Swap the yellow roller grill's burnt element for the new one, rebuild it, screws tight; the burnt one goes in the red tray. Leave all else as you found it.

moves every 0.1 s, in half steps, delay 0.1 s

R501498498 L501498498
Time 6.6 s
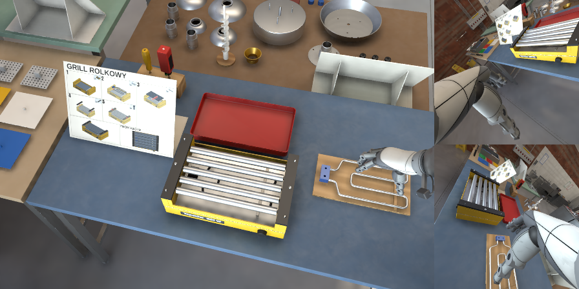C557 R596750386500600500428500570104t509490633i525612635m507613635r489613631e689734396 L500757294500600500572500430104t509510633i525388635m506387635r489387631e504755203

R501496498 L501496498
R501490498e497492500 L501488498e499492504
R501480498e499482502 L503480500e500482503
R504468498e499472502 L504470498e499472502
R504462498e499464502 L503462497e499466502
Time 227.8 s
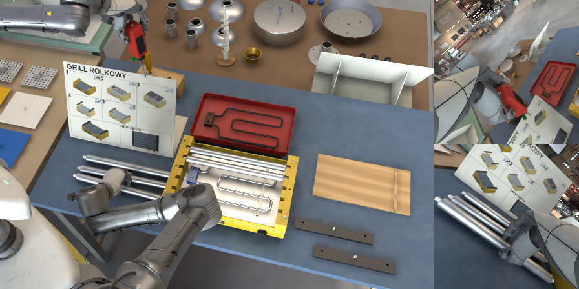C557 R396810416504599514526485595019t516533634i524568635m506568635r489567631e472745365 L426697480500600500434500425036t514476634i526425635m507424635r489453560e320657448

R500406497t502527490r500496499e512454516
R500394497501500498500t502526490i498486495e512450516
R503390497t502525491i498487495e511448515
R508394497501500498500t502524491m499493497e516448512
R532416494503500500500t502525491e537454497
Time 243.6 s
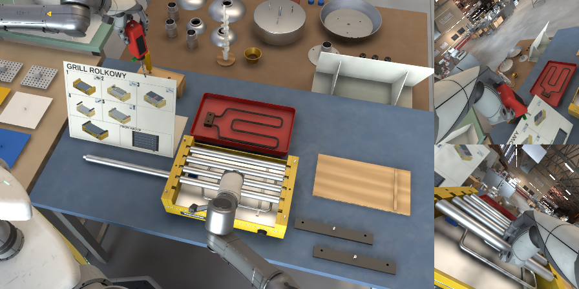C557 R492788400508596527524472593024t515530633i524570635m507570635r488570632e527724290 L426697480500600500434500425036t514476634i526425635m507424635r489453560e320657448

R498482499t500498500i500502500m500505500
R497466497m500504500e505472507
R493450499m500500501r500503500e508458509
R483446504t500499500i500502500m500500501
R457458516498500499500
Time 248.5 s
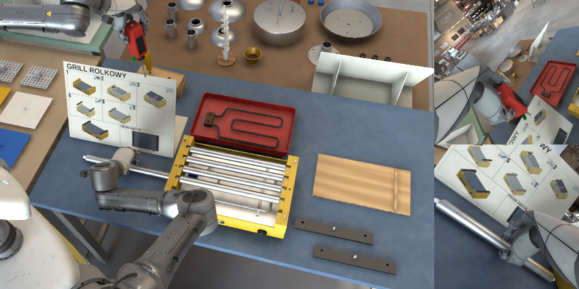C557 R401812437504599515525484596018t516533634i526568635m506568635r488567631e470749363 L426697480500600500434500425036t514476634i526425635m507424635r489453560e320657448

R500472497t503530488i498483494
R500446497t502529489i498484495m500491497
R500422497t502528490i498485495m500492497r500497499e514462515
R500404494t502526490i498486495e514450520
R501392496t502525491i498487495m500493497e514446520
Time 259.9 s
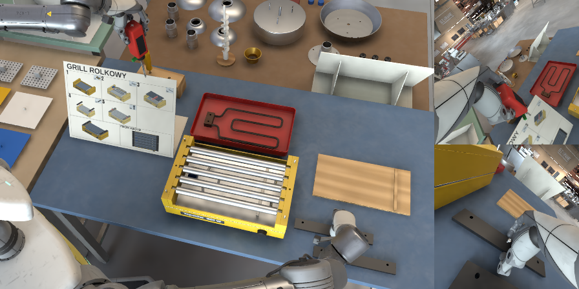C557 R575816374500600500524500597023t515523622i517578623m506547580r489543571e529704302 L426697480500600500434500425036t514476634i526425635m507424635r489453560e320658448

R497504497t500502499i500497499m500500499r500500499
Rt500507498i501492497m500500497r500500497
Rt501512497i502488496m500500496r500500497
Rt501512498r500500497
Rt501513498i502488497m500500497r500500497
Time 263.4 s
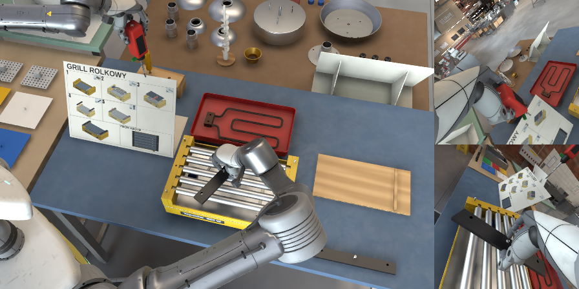C557 R487774408500600500424500565017t516528622i518573623m507548568r489547560e519674324 L426697480500600500434500425036t514476634i526425635m507424635r489453560e320657448

R399496537502466501500t501512497
R401496538502466501500t501512497
R403494535500466500500t501512497
R414496532500468500500t501512497
R435496523502476501500t501512497
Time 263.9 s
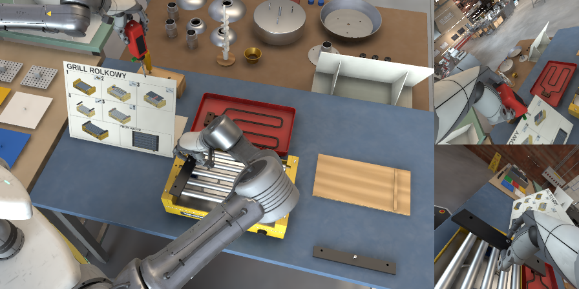C557 R460774419500600500407500537017t516528622i518573623m507548568r489547560e508676344 L426697480500600500434500425036t514476634i526425635m507424635r489453560e320657448

R460496513502486501500t501512497
R482498503t501512497
Rt501512497
Rt501512497
Rt501512497
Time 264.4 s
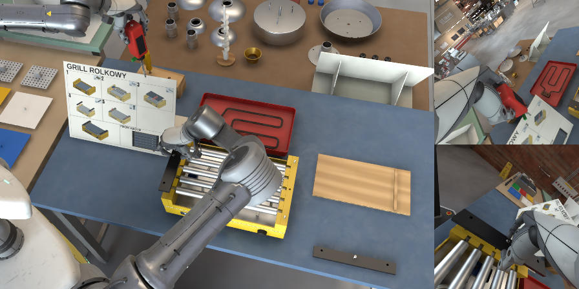C557 R450774423500600500403500526017t516528622i518573623m507548568r489547560e502678352 L426697480500600500434500425036t514476634i526425635m507424635r489453560e320657448

Rt501512497
Rt501512497
R501496496t501512497
R504494495t501512497
Rt501512497i502487495
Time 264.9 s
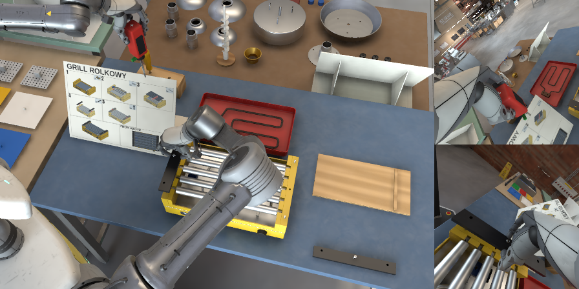C557 R450774423500600500403500526017t516528622i518573623m507548568r489547560e503678352 L426697480500600500434500425036t514476634i526425635m507424635r489453560e320657448

Rt501512497
R498498496t501512497
Rt501512497
R498502496t501512497
R498510496t501512497
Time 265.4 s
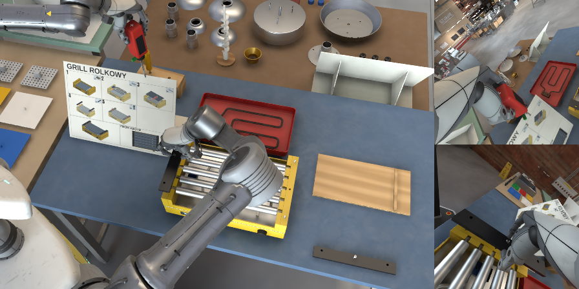C557 R450774423500600500403500526017t516528622i518573623m507548568r489547560e503678351 L426697480500600500434500425036t514476634i526425635m507424635r489453560e320657448

R498520496499500502500t501512497
R500526497500500503500t501512497
R500526497t501512497
R498522496t501512497
R498514496t500512497
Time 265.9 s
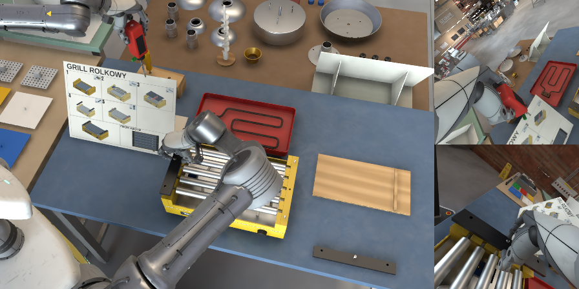C557 R450780423498600500403498526017t516528622i518573623m507548568r489547560e503683352 L426697480500600500434500425036t514476634i526425635m507424635r489453560e320657448

Rt500512497
R501498496t500512497
Rt500512497
Rt500512497
Rt500512497
Rt500512497
Rt500512497
Rt500512497
R500498497t500512497
R500502497497500500500t500512497
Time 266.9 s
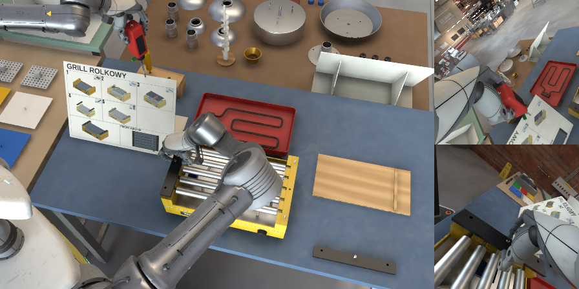C557 R450781423498600500403498526017t516528622i518573623m507548568r489547560e503684353 L426697480500600500434500425036t514476634i526425635m507424635r489453560e320657448

R500506497t500512497
R500506497t500512497
R498506496t500512497
R498506496t500512497
Rt500512497
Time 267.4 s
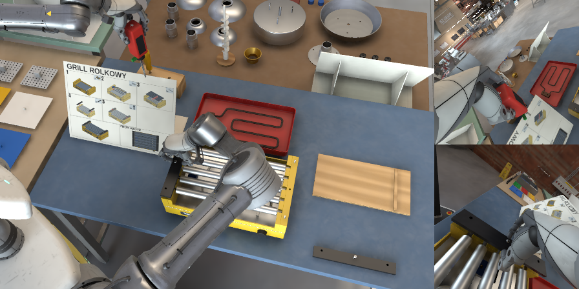C557 R450783423498600499403499526017t516528622i518573623m507548568r489547560e503686353 L426697480500600500434500425036t514476634i526425635m507424635r489453560e320657448

R501500496t500512497
Rt500512497
Rt500512497
Rt500512497
Rt500512497
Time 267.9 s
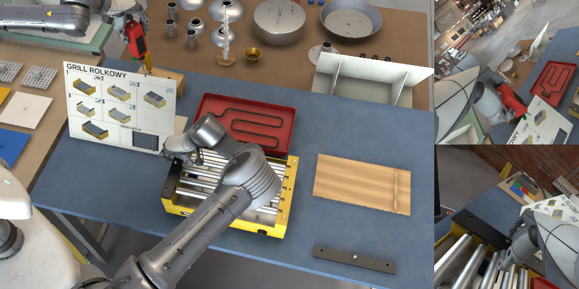C557 R450784423498600499403499526017t516528622i518573623m507548568r489547560e503686353 L426697480500600500434500425036t514476634i526425635m507424635r489453560e320657448

R500502497t500512497
R500506497t500512497
R500508497t500512497
R500506497t500512497
R500504497t500512497
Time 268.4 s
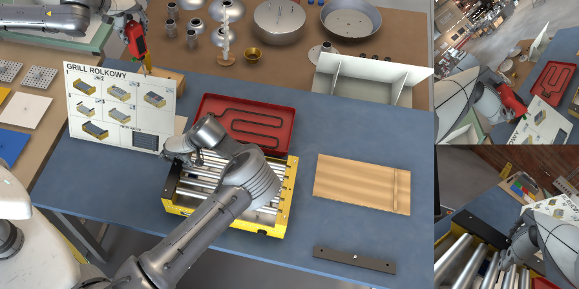C557 R450786423498600499403499526017t516527622i518573623m507548568r489547560e503687354 L426697480500600500434500425036t514476634i526425635m507424635r489453560e320657448

Rt500512497
Rt500512497
Rt500512497
Rt500509498i501490497
Rt500503499i500497499
R501496496t500499500i500501500
hold
R500496497t500499500
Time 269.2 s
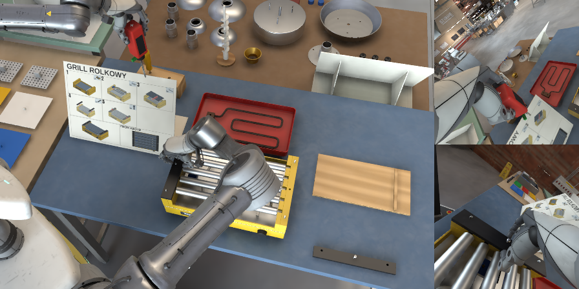C557 R450786423498600499403499526019t516526622i517574623m507548568r489547560e503688354 L426697480500600500434500425036t514476634i526425635m507424635r489453560e320657448

Ri500501500
Rt500497500i500503500
Rt499493500i499507500m500499504r500499503
Rm500498507r500497506
Rt499496500m500498508r500497507
R500492497t500499500m499500507r500498507
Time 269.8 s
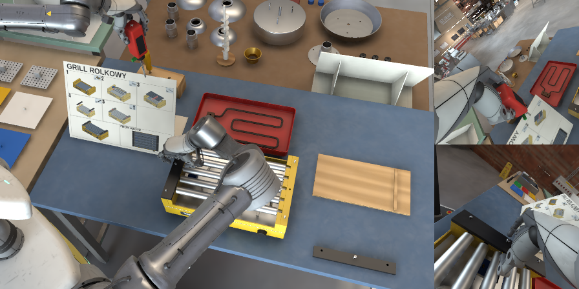C557 R450786423498600499403499526029t515519622i517582623m507547573r489545565e503688354 L426697480500600500434500425036t514476634i526425635m507424635r489453560e320657448

R500478497m499501505
R501462496r500500503
R502446494m500500502
R513440488500504500500r500500501
R535442478500512500500
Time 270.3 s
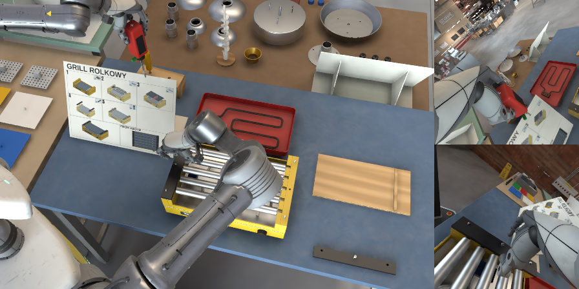C557 R450777422498600499403499526029t514519622i516582623m506547580r489543571e503682352 L426697480500600500434500425036t514476634i526425635m507424635r489453560e320657448

R561456463500520500500
R590474448500528500500
R608488437500534500500e551480411
R615496435500538500500e546484407
R615500435500538500500
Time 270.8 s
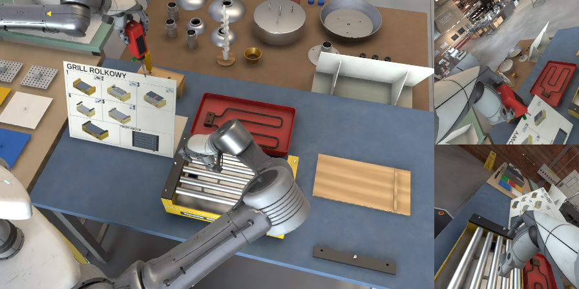C557 R472769411499600500413499549029t514519622i516582623m506547580r489543571e513672334 L426697480500600500434500425036t514476634i526425635m507424635r489453560e320657448

R615504435500538500500
R615504435498536499500
R616504434498538499500
R615502435498538499500
R613502437498538499500e517514419
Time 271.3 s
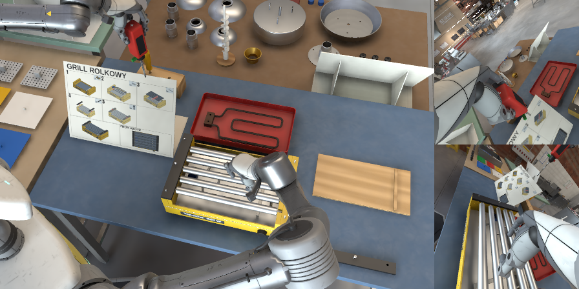C557 R503771394498600500435499576029t514519622i516582623m506547580r489543571e523671308 L426697480500600500434500425036t514476634i526425635m507424635r489453560e320657448

R613504437498536499500e514522422
R615506435500536500500e512528425
R615510435500538500500e508528436
R613518437500538497500
R609530439500536497500
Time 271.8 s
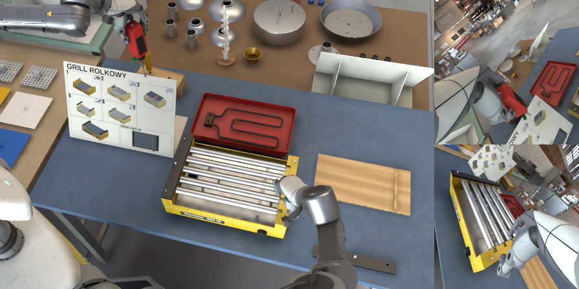C557 R535773378498600500465499594029t514519622i516582623m506547580r489543571e527676286 L426697480500600500434500425036t514476634i526425635m507424635r489453560e320657448

R605544440500534497500
R602554443498534499500
R600560446498534499500
R600562446500534497500
R598562445500534497500
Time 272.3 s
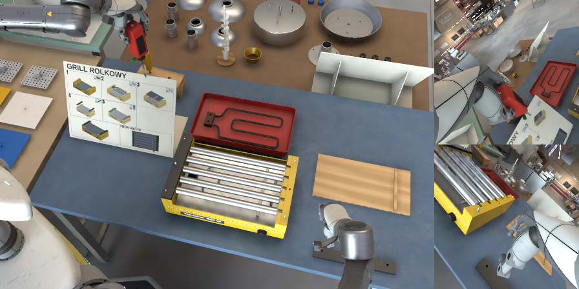C557 R563786363498600500497500600029t514519622i516582623m506547580r489543571e528687278 L426697480500600500434500425036t514476634i526425635m507424635r489453560e320657448

R594560447500532497500
R585554454501528496500
R570546463501524496500
R546532474500518497500
R525516487500510497500
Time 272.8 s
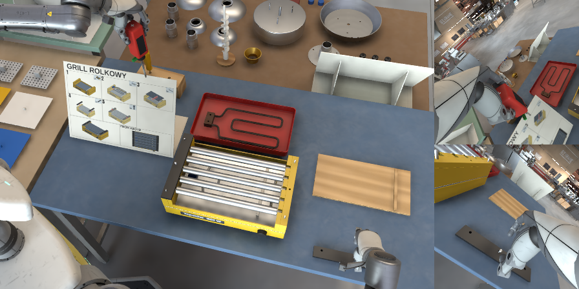C557 R586801350499600500523500597029t514519622i516582623m506547580r489543571e529702277 L427697479500600500434500425036t514476634i526425635m507424635r489453560e320657448

R508504497
hold
hold
R497498500
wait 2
R496498502
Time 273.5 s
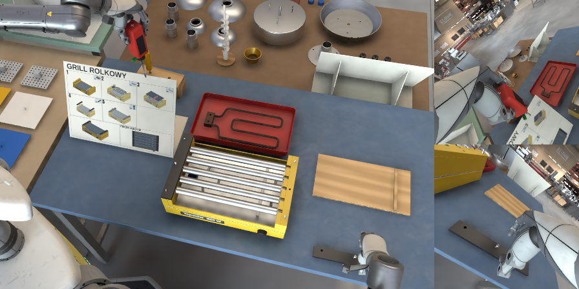C557 R589802349500600500525500597029t514519622i516582623m506547580r489543571e529705278 L426697479500600500434500425036t514476634i526425635m507424635r489453560e320657448

hold
hold
hold
R494512500
R493528502
R492544501500498500500
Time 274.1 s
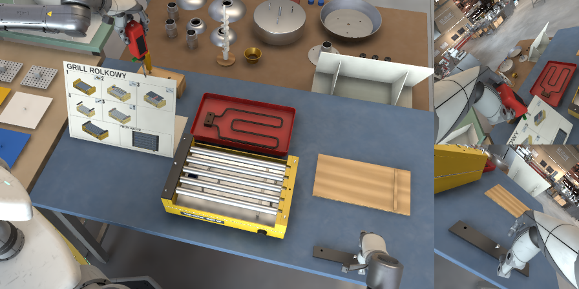C557 R588803350500600500525500597029t514519622i516582623m506547580r489543571e529705278 L426697479500600500434500425036t514476634i526425635m507424635r489453560e320657448

R493548502
R494546500
R496532499t500502500i500498500
R497516497t501505500i501495500
R497504500t501508500i501492500
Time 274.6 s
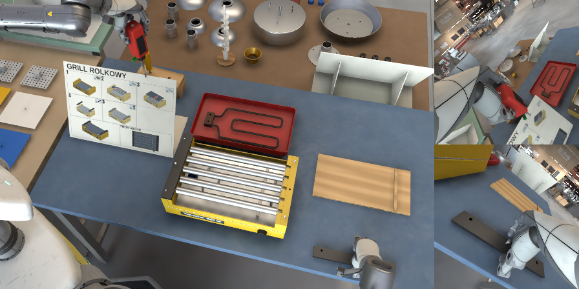C557 R588815350499600500524500597029t515519622i516582623m506547580r489543571e529715280 L427697480500600500434500425036t514476634i526425635m507424635r489453560e320657448

R496504499t501510500i501490500
Rt500504500i500496500
R497504497i500498499m500500499r500500499
Rt500506498i501493497m500500496r500500497
Rt500510497i502489496
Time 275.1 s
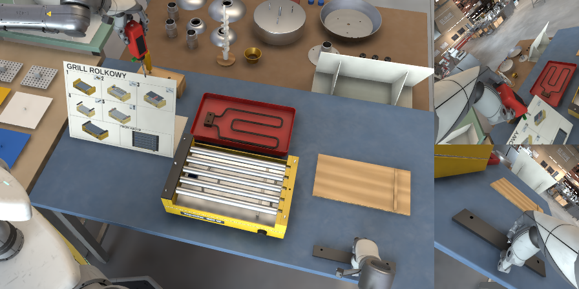C557 R588816351500600500524500597018t516526622i517575623m506547580r489543571e529716281 L426697480500600500434500425036t514476634i526425635m507424635r489453560e320657448

Rt500510498m500500497r500500497
R497500497t501513498i502488497m500500497r500500497
R497494497t501513498m500500497r500500497
R496486499t501513498m500500497r500501497
R497480500t501512497m500500497r500501497
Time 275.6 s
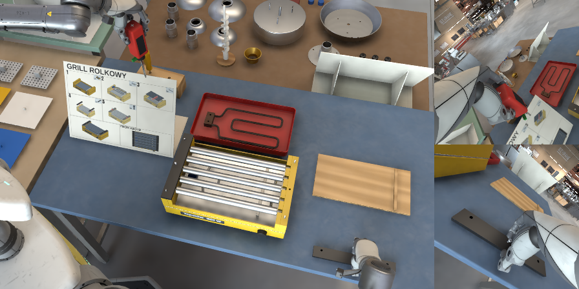C557 R588816350500600500524500597016t516527622i518573623m506547574r489543566e529716280 L426697480500600500434500425036t514476634i526425635m507424635r489453560e320657448

R497472500t501512497i502487496m500500497r500501497
R498456499t501512497m501500497r500501497
R494442500500502500500t501512496m501501497
R485440511500512500500t501512496m500501498r500501498 Lm499517494
R473446522500522500500t501512497m500501498r500502499
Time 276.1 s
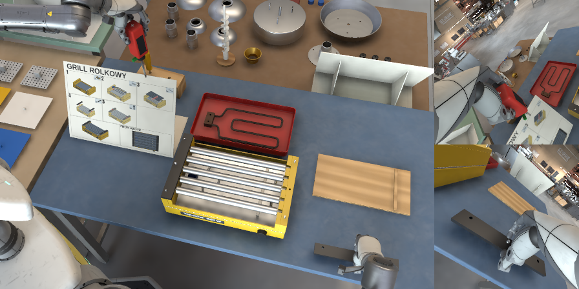C557 R587807351500600500525500597016t516528622i518573623m507547569r489545561e529708278 L426697479500600500434500425036t514476634i526425635m507424635r489453560e320657448

R464452532500530500500t501512497i502487495m500501499
R459454538500534500500t501512497
R457454540500536500500t501512497
R457456540500538500500t501512497
R457456540500538500500t501512497
